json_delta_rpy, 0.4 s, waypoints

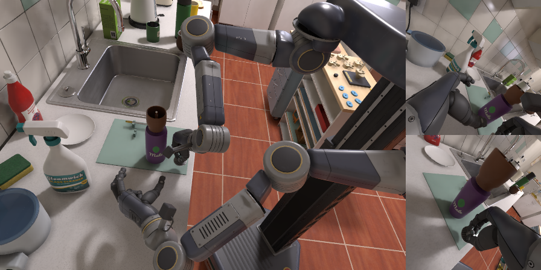R 423 -220 64, -1 0 -100, 3 -100 0, 6, tips 16 36 124, 24 58 125, 6 56 125, -10 42 56, -22 41 51. L 570 -146 135, -49 -84 -24, -86 51 0, 88, tips 15 4 124, 24 -98 125, 7 -98 125, -10 -40 66, -22 -39 60. Base. Camera 661 214 720, -39 -56 -73, -89 43 14

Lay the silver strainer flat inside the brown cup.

{"right": {"position": {"x": -22.9, "y": 14.1, "z": 65.3}, "rotation": {"roll": 0.1, "pitch": -0.1, "yaw": 17.5}, "grip": 0.00, "thumb": {"thumb_x": -0.1, "thumb_y": 12.0, "thumb_z": -3.9}, "index": {"index_x": -1.0, "index_y": -6.2, "index_z": -2.0}, "middle": {"middle_x": 0.0, "middle_y": -7.0, "middle_z": -3.0}, "ring": {"ring_x": -0.4, "ring_y": 0.3, "ring_z": -0.2}, "little": {"little_x": 0.4, "little_y": 0.0, "little_z": -0.2}}, "left": {"position": {"x": -17.8, "y": -28.4, "z": -8.2}, "thumb": {"thumb_x": -0.1, "thumb_y": 0.0, "thumb_z": 0.0}, "index": {"index_x": 0.0, "index_y": -0.1, "index_z": 0.0}, "middle": {"middle_x": -0.1, "middle_y": -0.1, "middle_z": 0.0}, "ring": {"ring_x": 0.0, "ring_y": 0.0, "ring_z": -0.1}, "little": {"little_x": 0.4, "little_y": -0.1, "little_z": -0.6}}}
